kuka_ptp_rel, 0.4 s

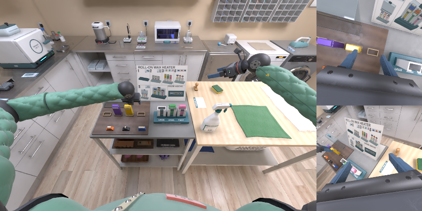R joints 36 63 -30 114 -97 54 -9, 783 -334 1263, 54 59 -60, 71 -71 -6, 110. L joints 64 50 -83 120 -134 79 73, 712 178 1066, 40 0 -92, 1 -100 1, 67. Torso joints 914. Base. Camera 143 0 1672, 67 1 -74, 2 -100 0

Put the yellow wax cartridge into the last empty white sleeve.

R: PTP_REL {A1 -0.02, A2 -0.05, A3 -0.01, A4 -0.20, A5 0.11, A6 -0.02, A7 -0.20}
L: PTP_REL {A1 -1.76, A2 3.93, A3 0.45, A4 -1.56, A5 0.47, A6 -4.11, A7 -3.91}
